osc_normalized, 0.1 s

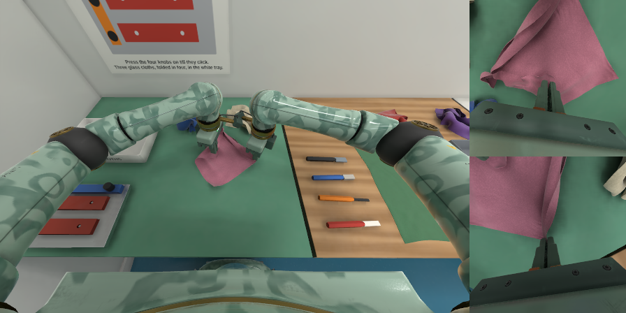R 489 -77 836, 0 2 -100, 89 -45 -1, 2. L 517 74 839, 0 0 -100, -96 27 0, 4. Base. Head 0 55. Camera 168 0 1290, 57 0 -82, 0 -100 0

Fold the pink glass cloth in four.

[0.000, 0.000, 0.000, 0.000, 0.000, 0.000, 0.92, -0.003, 0.002, -0.037, 0.000, 0.000, 0.000, 0.88, 0.000, 0.000, 0.000, 0.000, 0.000]
